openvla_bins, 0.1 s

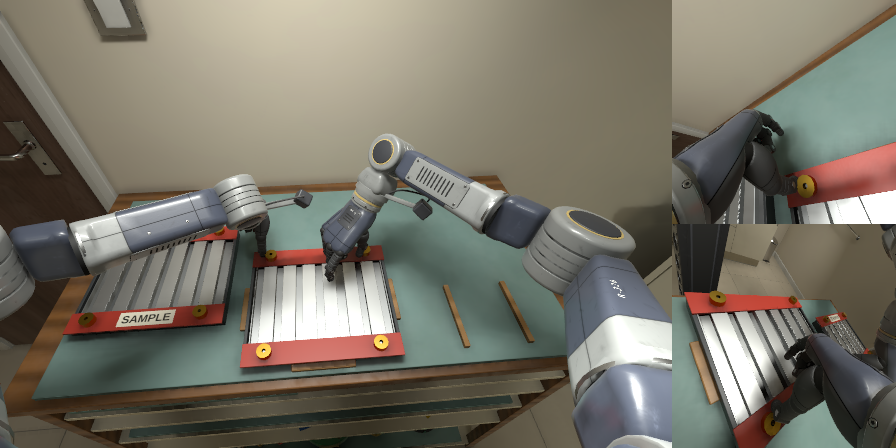R 22 85 667, -1 69 72, -77 46 -45, 45, tips 8 6 121, 15 89 124, 6 43 74, -10 40 66, -21 39 60. L -163 30 725, -1 70 72, 25 69 -67, 46, tips 11 -5 123, 15 -89 124, 6 -43 74, -10 -40 66, -21 -39 60. Base. Camera 1455, 0 -69 -72

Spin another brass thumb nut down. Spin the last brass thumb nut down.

128 128 128 128 128 128 155 130 128 128 128 128 128 128 128 128 128 128 128 128 128 128 128 128 128 128 128 128 120 128 128 128 128 128 128 128 128 128 128 128 128 128 128 128 128 128 128
